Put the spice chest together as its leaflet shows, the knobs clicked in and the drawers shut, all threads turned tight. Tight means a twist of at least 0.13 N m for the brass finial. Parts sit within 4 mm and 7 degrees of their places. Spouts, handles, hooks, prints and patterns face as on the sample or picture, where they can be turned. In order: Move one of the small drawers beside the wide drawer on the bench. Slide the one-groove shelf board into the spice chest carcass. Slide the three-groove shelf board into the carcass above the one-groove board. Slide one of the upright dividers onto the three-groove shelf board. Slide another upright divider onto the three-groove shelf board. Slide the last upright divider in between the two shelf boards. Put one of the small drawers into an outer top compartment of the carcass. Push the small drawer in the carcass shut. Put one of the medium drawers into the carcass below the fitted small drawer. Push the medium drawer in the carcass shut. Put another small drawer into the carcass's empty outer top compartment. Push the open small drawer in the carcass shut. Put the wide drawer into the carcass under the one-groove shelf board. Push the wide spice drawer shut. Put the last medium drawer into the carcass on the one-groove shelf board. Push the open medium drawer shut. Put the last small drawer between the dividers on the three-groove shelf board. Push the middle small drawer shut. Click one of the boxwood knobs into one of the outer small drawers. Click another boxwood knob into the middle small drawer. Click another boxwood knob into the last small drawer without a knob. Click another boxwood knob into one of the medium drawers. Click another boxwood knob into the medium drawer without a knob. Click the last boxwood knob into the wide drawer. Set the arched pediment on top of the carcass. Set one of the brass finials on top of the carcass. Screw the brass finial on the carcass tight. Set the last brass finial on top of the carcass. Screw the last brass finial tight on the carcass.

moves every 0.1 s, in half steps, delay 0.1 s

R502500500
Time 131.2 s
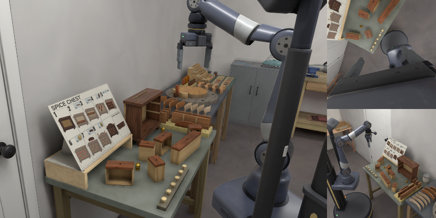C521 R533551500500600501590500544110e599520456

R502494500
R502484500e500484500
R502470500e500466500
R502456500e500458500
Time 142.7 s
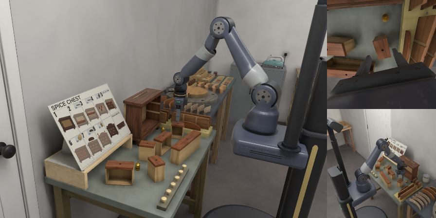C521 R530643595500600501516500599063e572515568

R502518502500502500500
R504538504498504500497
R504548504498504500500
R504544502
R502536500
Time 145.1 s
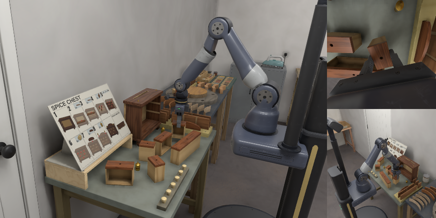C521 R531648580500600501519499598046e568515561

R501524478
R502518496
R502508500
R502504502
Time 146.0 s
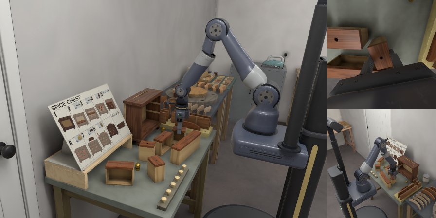C521 R531653572500600500519500598046e564517558

R502516500
R500510500500500502500
R500504500
hold
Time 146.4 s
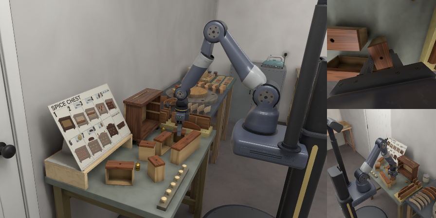C521 R531656572500600500518500598046e563519559

R502504500
hold
R502504500500500502517
R502502500
hold
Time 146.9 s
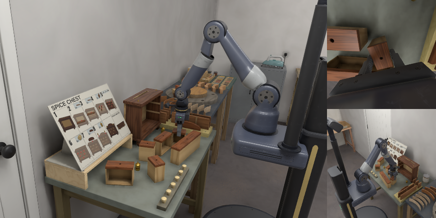C521 R531656572500600500518500598051e562519559

R502496500
R502492500
R502472500
R504450508500500498493
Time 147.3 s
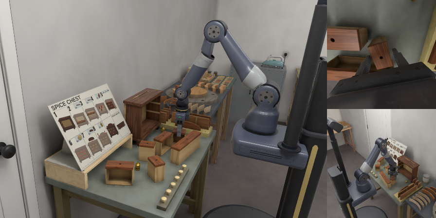C521 R531655572499600500518500598063e563519559

R518448545498504488500
R531458585495508480490
R542468613493512474500
R546476618493512472492
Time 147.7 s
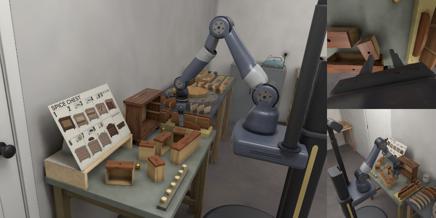C521 R535645582507600498521500598048e569515562

R546478622493510472500
R546478624493510472492
R546480622493510474500
R544480618493510474494
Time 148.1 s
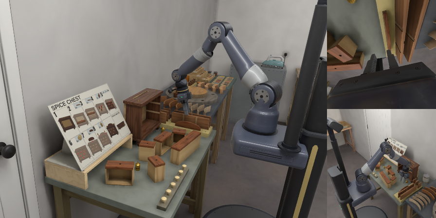C521 R545640612529595490531501595032e572521577

R540486611493510476500
R533498591493508482500
R522514557498506490500
R511524526500502496500
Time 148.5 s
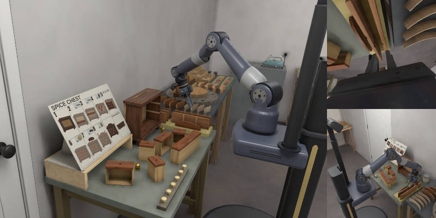C521 R553638634542589482537501593026e572533592

R502518504
R500510498
R500504498
hold
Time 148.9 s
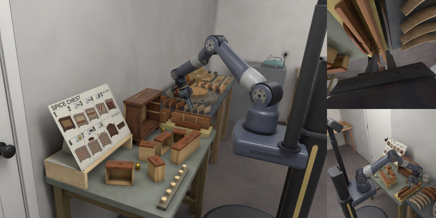C521 R554642636543589482538500593026e572538595

hold
R502500498
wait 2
R502520498500500498500
R502540498500500498497
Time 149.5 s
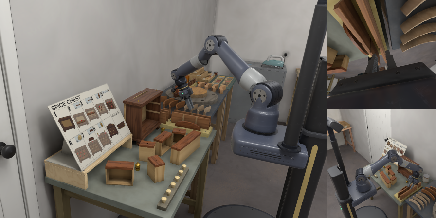C521 R554642636543589483538500593026e572538595

R500548498
R500544498502500500500
R502538498
R502526498
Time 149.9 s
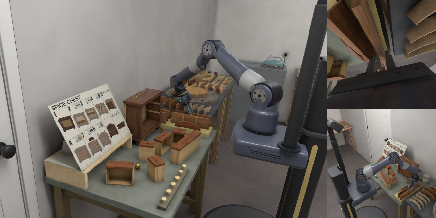C521 R554653635544588483538499593023e569544597

R502512500
R502504500
hold
R502498498500500500477
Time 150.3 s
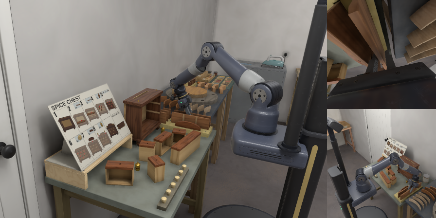C521 R554656635544588483538499593023e569547598

hold
hold
hold
hold
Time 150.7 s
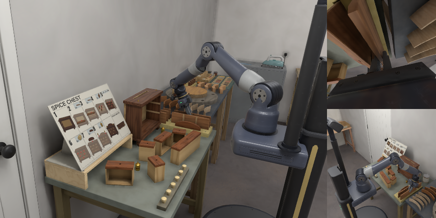C521 R554656635544588483538499593010e569547598

hold
R502476500
R500450500
R500430496502500502500
R496418494502496502500
R492402488502494504500
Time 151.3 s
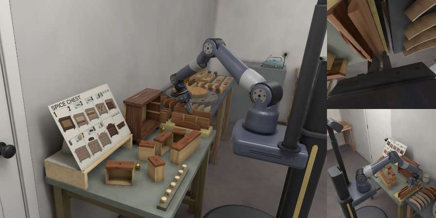C521 R554647635543589484537499593010e570540595

R487388480502492510500
R483384471501494516500
R481388463495498522500
R476396449483504533500
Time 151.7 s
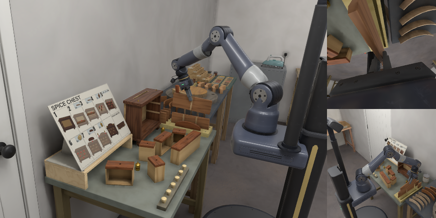C521 R551627632539591487533499594010e576524586

R474412439472510543500
R476444437462518545500
R478472439456522544500
R482494445453524542500
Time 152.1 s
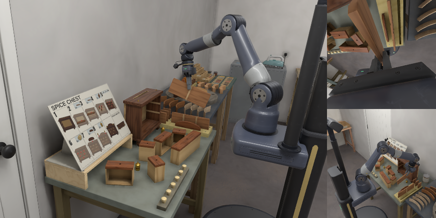C521 R546607621513595472535522591010e587512579

R482506451451528540500
R482514453449530538500
R482518457451530536500
R481522459451532536500
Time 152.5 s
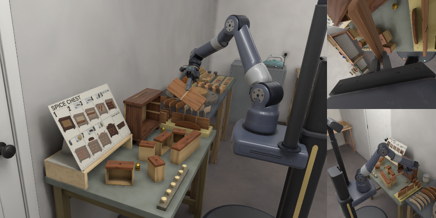C521 R541606607474574439537567565010e592513585

R479524463453532534500
R477528465455534534500
R475532467455538534500
R471540467457542532500
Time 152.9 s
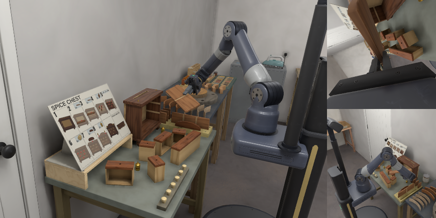C521 R536611599442539429527592528010e593521595

R467546469461546529500
R463558467467552527500
R459572467475554521500
R453586468490554512500
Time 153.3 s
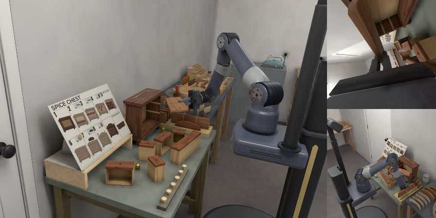C521 R529622592415504448508599493010e587537605

R449596470506552506500
R451588476518542499500
R451570484522530497500
R460538495514516498500
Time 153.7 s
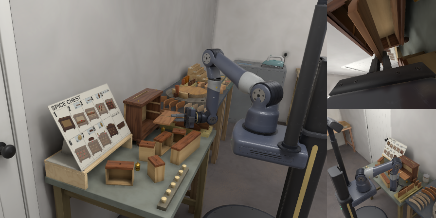C521 R518641586402498483499600494010e570558604

R468514503
R482500507
R492498502
hold
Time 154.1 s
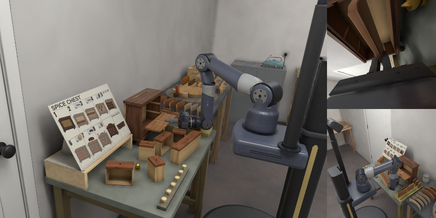C521 R511646586401501490501600500010e563562599

R498498500
hold
hold
hold
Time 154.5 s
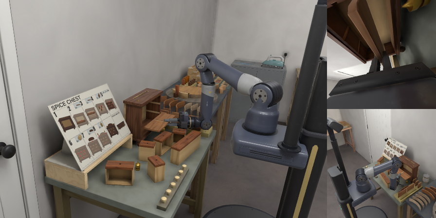C521 R510646586401500490501600500010e562562599

R494498502
R488498504
R486498504
R488498504
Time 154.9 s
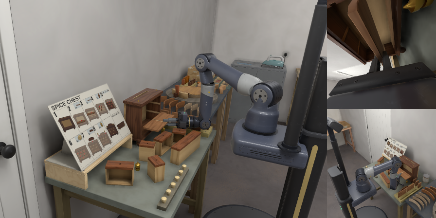C521 R508646587401501490501600500010e562562598

R490498504
R492498504
hold
hold
